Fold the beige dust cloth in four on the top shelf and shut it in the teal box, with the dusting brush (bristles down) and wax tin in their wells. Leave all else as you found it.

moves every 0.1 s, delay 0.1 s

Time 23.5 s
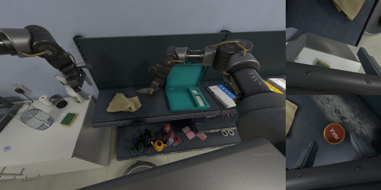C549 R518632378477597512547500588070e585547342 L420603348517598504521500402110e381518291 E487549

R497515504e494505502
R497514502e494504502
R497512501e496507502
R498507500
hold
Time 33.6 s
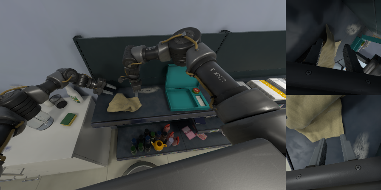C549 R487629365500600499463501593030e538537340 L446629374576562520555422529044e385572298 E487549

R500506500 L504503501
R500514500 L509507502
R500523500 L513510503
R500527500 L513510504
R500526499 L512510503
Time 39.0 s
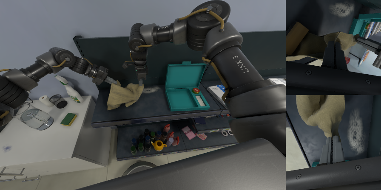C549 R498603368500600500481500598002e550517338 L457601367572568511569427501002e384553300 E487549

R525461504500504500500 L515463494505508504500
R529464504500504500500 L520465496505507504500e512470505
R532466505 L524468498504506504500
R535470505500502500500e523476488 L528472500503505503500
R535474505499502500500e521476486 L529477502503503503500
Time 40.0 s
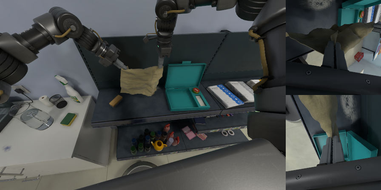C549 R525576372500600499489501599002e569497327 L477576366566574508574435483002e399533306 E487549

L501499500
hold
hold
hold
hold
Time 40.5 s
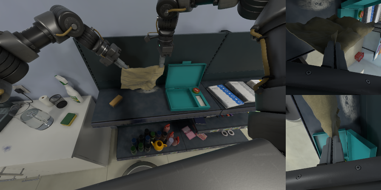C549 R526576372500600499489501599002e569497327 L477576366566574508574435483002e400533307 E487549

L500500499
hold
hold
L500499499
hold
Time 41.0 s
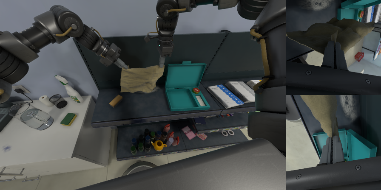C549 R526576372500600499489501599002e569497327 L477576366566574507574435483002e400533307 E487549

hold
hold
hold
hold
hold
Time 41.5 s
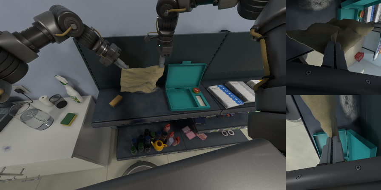C549 R526576372500600499489501599002e569497327 L477576366566574508574435483002e400533307 E487549

hold
hold
hold
hold
hold
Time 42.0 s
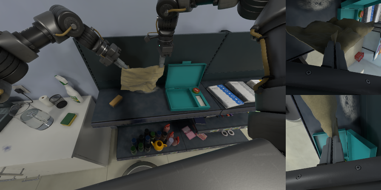C549 R526576372500600499489501599002e569497327 L477576366566574508574435483002e400533307 E487549

hold
hold
hold
hold
hold
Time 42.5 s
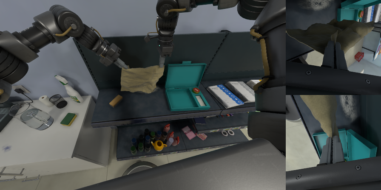C549 R526576372500600499489501599002e569497327 L477576366566574508574435483002e400533307 E487549

hold
hold
hold
R500505504 L500507502
R500511508 L500515506
R499519514 L500526511
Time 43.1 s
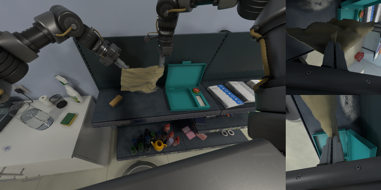C549 R526577373500600499489501599002e568499329 L477577367566574507574435483002e401534308 E487549

R499525518 L500533514
R499527514 L500537515501500501500
R500524505 L500534513501501502500
R501519490 L500527501501502502500
R503515477 L502520488502502502500
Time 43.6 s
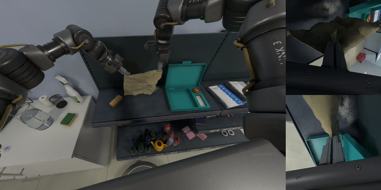C549 R526589378501600499489501599002e568506332 L477594373565575507575436482002e406543310 E488549

R504514468e524501498 L502516475502501503500
R503515466e523501498 L503515467501501504500e477511492
R502517466e520504499 L503517464501502503500e478511491
R503520468e518507501 L503520465501503503500
R504522469 L503523467501503503500
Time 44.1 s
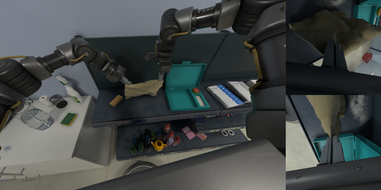C549 R527598363500600500489500599002e579508333 L479604359562578507578441478002e395550306 E487549

R504523470 L504523468501502503500
R504523471 L504525468501502503500
R503523471 L503525468501502504500
R502522473 L503524470501502504500
R502522475 L503523473501502503500
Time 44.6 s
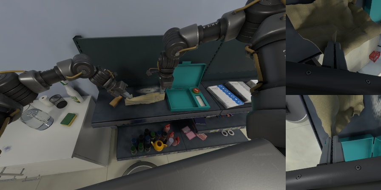C549 R529611347500600500489500599002e583515335 L481617342557582507580446474002e390559303 E487549

R503520477e501508503 L503523475500502503500
R503519478 L502521477500501503500
R502515482 L502517481500501503500
R501510487 L501512486
R500505494 L501506493
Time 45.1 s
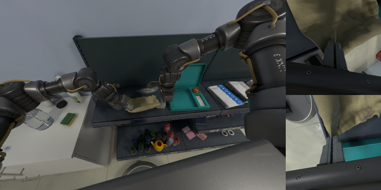C549 R530620336500600500489501599002e583519337 L482627330553585506582450472002e389564302 E487549

R500502498
hold
hold
hold
hold
R500506500 L499505499500500501500
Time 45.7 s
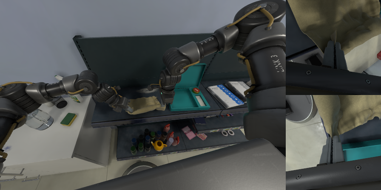C549 R530621335500600499489501599002e583520337 L482628329553585506582450472002e389565302 E487549

R500512501 L498510500499498501500
R499518505 L497512504498496501500e501503500
R498518511 L495511511497494502500
R496513521 L494506519495493502500
R495507529 L494502525494491501500
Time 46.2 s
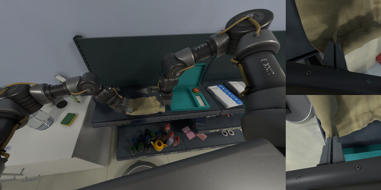C549 R530628340501600499489501599002e581526340 L480633333551586505585451481002e391566303 E488549

R495505533 L494499529494489501500
R495505533 L494501529495489501500
R495507530501499500500e490504503 L494502527495491501500
R496509527 L495504524496492501500
R497509526501499500500 L496506522496493502500
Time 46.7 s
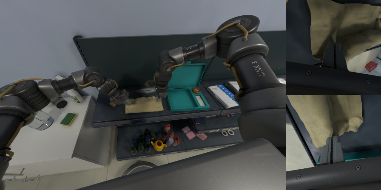C549 R527633357501600499487501599002e576529341 L477634349548587506587451502002e396565306 E487549

R497509524500499501500 L496507520496493502500
R497508519500499500500 L498505516497495501500
R498506513500499500500 L498504511499496501500
R499502507 L499502505
R500500502501500500500
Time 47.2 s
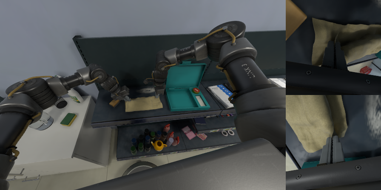C549 R526636365500600499485501599002e573533342 L476636355547588506588453510002e401565308 E487549

hold
L500500500499500500500
hold
hold
hold
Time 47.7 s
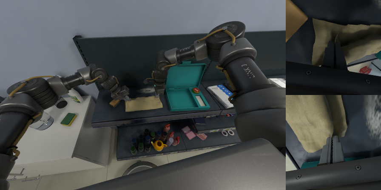C549 R526635365500600500486500599002e573533342 L476637355547588505588453510002e402565308 E487549

R501495495500499500500 L499495493502502500500
R502490490500497500500 L499491487505504499500
R504484485500494500500 L498487479508507497500e474497489
R504480480500493500500 L498485472510510496500
R505481474499491500500e510480493 L498488468511512497500
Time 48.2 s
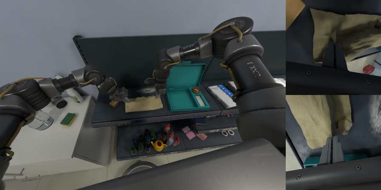C549 R527630359500600500478500598002e576528341 L476632347550586510586450496002e392564304 E487549

R505486470499490499500e509484494 L498496467511513498500
R505495471500489499500e507493497 L499505469508512499500
R506502474500490499500e505499499 L499511472506510500500
R505506481500492499500e502500500 L499513479
R505506487500494499500 L498513485501503501500
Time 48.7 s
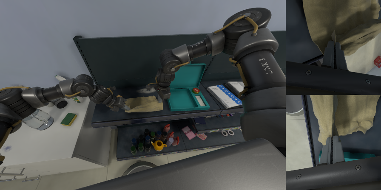C549 R528628345499600500460500592002e580525339 L477634333555582513582449475002e383569298 E487549

R504504494 L497508492
L496504496
hold
hold
R503505499500503499500 L497504498499501502500
R503510496500506499500 L499506497499502503500
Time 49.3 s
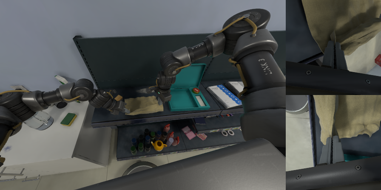C549 R528629344499600500459500591002e580526340 L477635331556582513582449474002e383571297 E487549

R502515493501509499500 L501508495500504503500
R502517492502511499500 L502508493500504503500
R502516488504511500500 L502507489500504502500
R502513485507509500500 L502506488500504502500
R502512483508508501500 L501506487501504502500
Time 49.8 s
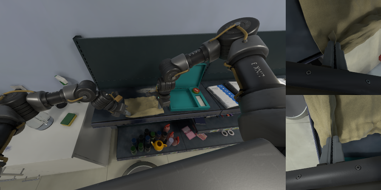C549 R528636339499600504475496597002e578532341 L478639327554584509582451469002e385572298 E487549

R503511483508508501500 L501505488
R503509486507506501500 L500504491501502501500
R502507489506504501500 L500503494500502501500
hold
R500501498501501500500
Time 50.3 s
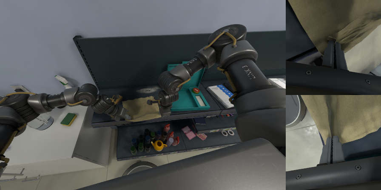C549 R530641332498599516485483597002e575536343 L479641323552585508581453466002e385573298 E487549

hold
hold
R499499507501500500500 L499499506500499500500
R497499515502499500500 L497499512500496501500
R494498525503498500500 L495499521501493501500
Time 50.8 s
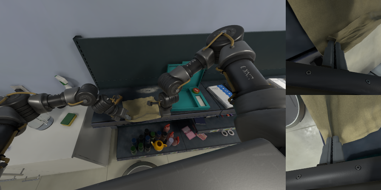C549 R529641334498598517485482597002e575536343 L479641325552585508582453467002e386573298 E487549

R492498532504498500500 L493500528502490501500
R491498535504498499500 L491500532504488501500e500497501
R490498534503498499500 L491500532506488501500e499499500
R490497533503498500500 L491499530509488500500e496502497
R490497533502498500500 L491499528511489499500
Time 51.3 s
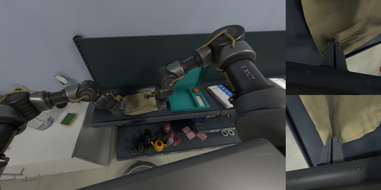C549 R525640350498597522481478596002e574535343 L475640339548585523587456480002e385573298 E487549

R490497532502498500500 L492500525511490499500
R491498530502498500500 L493501523510491499500
R493499524502498500500 L494500519508493499500
R496499516 L496500513505495500500
R498499508 L498500506503497500500
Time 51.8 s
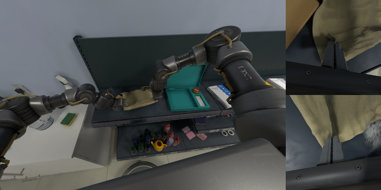C549 R520639365498597525477475594002e572536343 L471641351544578544589457487002e384577295 E487549

hold
hold
hold
hold
R502495496502501501500 L502496498499501501500
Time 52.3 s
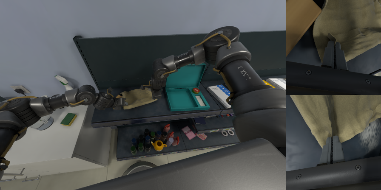C549 R520639366497597525477475594002e571536343 L471641352543577547589457488002e383578295 E487549

R505489490503501501500 L504492496499502501500
R509484483505502501500 L508487493499503502500
R512483478506504502500e509483495 L510487489498504503500
R512489474506505502500e506488497 L511491486498505502500e506488508
R511500471505504502500e500498500 L510498483499504502500e504495505
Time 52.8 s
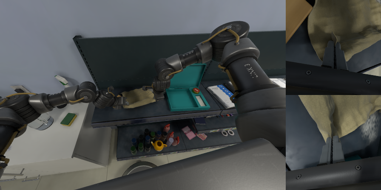C549 R524632359496594533482467593002e576530342 L474636349544579542590459484002e386572299 E488549

R509510470505504502500 L508505481500503502500e502503501
R508515471505504502500 L507509480501502501500e502507499
R507517472504504502500 L507510480501502501500
R506516473503504502500 L507510482501502501500
R506513478503503501500 L505507486
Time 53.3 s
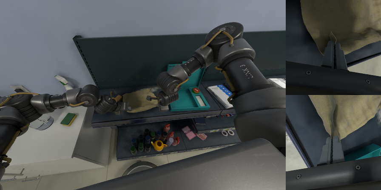C549 R528638344495591541490459591002e569536343 L478639339544580541590461479002e387576298 E488549

R504509485502502501500 L504505491
R502505492 L501503495
hold
R501500500 L500500500
hold
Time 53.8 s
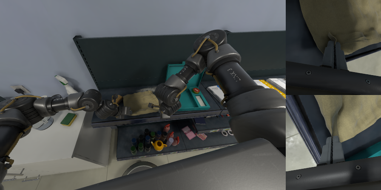C549 R530642338495590543493457590002e565539344 L480641335544580541590461478002e387577298 E487549

R500500500501501500500 L501500500501502501500
L501499500503508503500
L501498499506515506500
L502498498510525510500
L503497497513534513500e502486505
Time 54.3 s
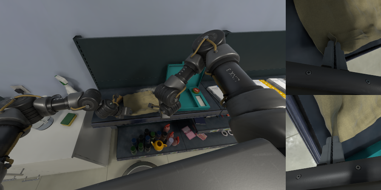C549 R530642338495590543494456590002e564539344 L480640335545580539587469463002e387576298 E487549

L504497497514539515500
L504496497515540515500
L503498497516541513500e504484506
R500499500 L502499496516542512500
L501499495516542511500
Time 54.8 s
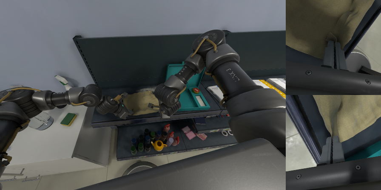C549 R530642338495590543494456590002e564539344 L482639334548583527543504410002e389567302 E487549

L501499494516542510500
L501500495516543509500e505486505
L500501496516542508500e505485505
R501500500500500500500 L499502496516542506500e503489503
L498502495516542504500e502491502
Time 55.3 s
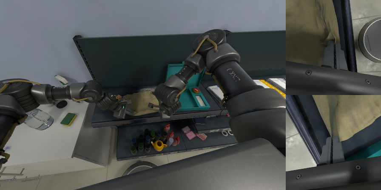C549 R530641338495590543494456590002e564539344 L482639331550585514468533411002e391561304 E487549

L497503495516542502500e502491502
L497503496515539502500
L497503496512531502500
L497502497508522502500
L498501498504512501500
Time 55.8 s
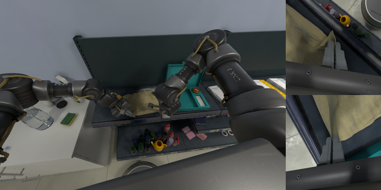C549 R530641338495590543494456590002e564539344 L482641329552585501422548460002e393557305 E488549

hold
hold
hold
R502499500500500499522 L497499500500499501516
R502497499 L496496500
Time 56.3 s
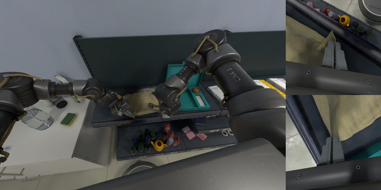C549 R530641338495590543493457590002e564539344 L482641329552585499420549467002e393557305 E488549

R502494499 L492491500
R501492498 L489486500500499501524
R500485496 L487480501500498501500
R500479495499500500506 L487477502499496501500
R500478502496498500500 L489482504496489502500
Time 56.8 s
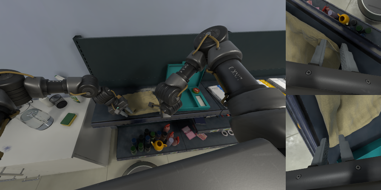C549 R530636337495590543493457590030e563533343 L477634329551586501420548465030e388551303 E487549

R501480512491497500500 L493489506494482504500
R501484527484494500500 L496494510492475507500
R500487538479492500500e554493488 L497494513490471508500e514486507
R499488541478491501500e532495491 L496495514490468509500e517485508
R498487538480491501500 L493495513490467509500e520487509
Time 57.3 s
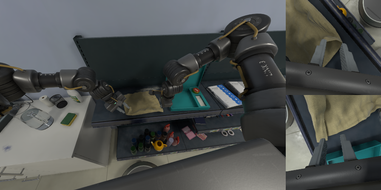C549 R529627349493598519484480597030e586527338 L473628334541591507437534430030e392545305 E487549

R497490528485493501500 L492495511490467508500e522487509
R498493518490495500500 L492494511490467508500e523488509
R500497508495498500500 L494494511490467509500e524490509
L495494510490467509500e527492509
R501501500500500500500 L496494509490469508500e526493508
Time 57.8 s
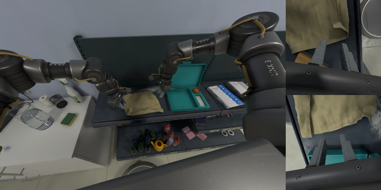C549 R529623360491600498476500597030e586526338 L470626340521597509486512402030e404539309 E488549

L495494508491472507500e522493506
L496496506494479505500e517494504
L497498504496486504500e515493503
L498499502498493502500e507494501
hold
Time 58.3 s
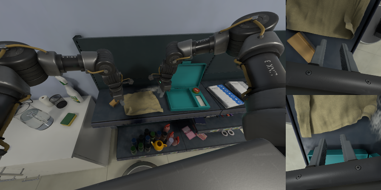C549 R529624360492600498476500597030e586526338 L468624343509600502525500403030e413536311 E488549

hold
hold
R496505499500500499500 L502505502500501501500
R492511499500501498500 L505511504499501502500
R486520499501501496500 L510520506499501504500
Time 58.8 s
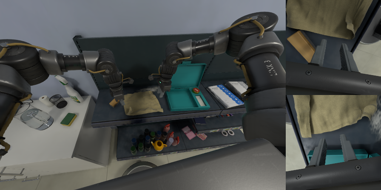C549 R528625359492600498476500597030e583528340 L468625344508600502525500403030e415537313 E487549

R481525500501501495500 L513527509499501505500
R481529499501501495500 L513530509499501505500
R484528499501501496500 L510528507499501504500
R490524499 L505524503500501502500
R496519499 L502519501
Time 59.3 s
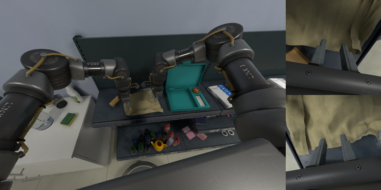C549 R520638359500600499477501597030e569537343 L474639348500600499523499403030e429546315 E488549

R500514499 L500513500
R500510499 L500510500
R500505500 L500505500
R501503500
hold
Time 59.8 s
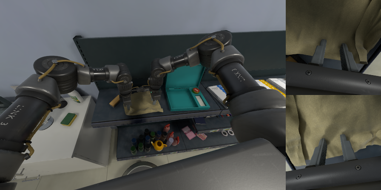C549 R519644359500600500478500597030e568540344 L474644348500600500523500403030e429549316 E487549

R501503500500500500490 L500503500500500500490
R500503500500500500490 L500503500500500500490
R500503500500500500490 L500503500500500500490
hold
hold
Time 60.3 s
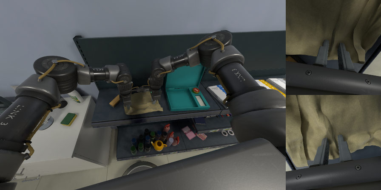C549 R519644359500600500478500597020e568540344 L474643348500600500523500403020e429549316 E487549

hold
R501503500499500500492 L500503501499500500492
hold
R501503501 L499503500500500500500
hold
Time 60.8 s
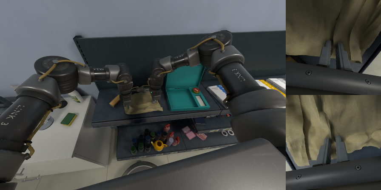C549 R519644359500600500478500597012e569540344 L474643348500600500523500403012e429549316 E487549

R501503501500500499500
hold
R501503501500500500494 L499503500500500500494
R501503500500500500494 L500503500500500500494
L500503501499500500494
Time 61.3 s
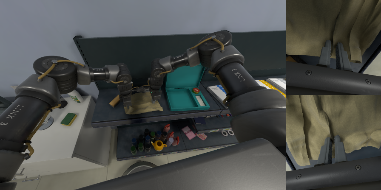C549 R519644359500600500478500597003e569540344 L474643348500600500523500403010e429549316 E487549

R500503500 L500503501499500500495
hold
hold
R501503500500500500495
hold
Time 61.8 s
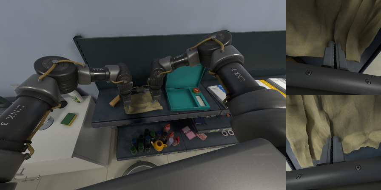C549 R519644359500600500478500597002e568540344 L474643348500600500523500403002e429549316 E487549

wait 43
L499503500
hold
hold
R501496501e498493499 L499497500
R501488500 L499490500
R500477499 L500479499
R501469495 L501470496e495476498
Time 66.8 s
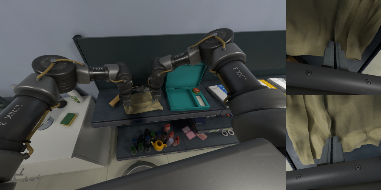C549 R520640358500600500478500597002e569535343 L474640348500600500523499403002e428546315 E487549

R503464488500502500500 L502466491501501499500
R505463481 L504465486501502498500
R507465474499503500500 L506465480500503496500e487469494
R508468469499504499500 L507466475500504495500e485467492
R508469465499504499500 L507467471501504495500
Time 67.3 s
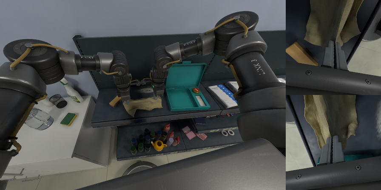C549 R522622350500600500481500598002e576523339 L476623341504600501519500402002e422531312 E488549

R508469464500504500500 L508467469501504495500
R507472467500504500500 L508470472500504495500
R507476472499503500500e509479489 L507475477500504496500
R505483480499502500500 L505483484500503497500
R504489488499502500500 L503489490
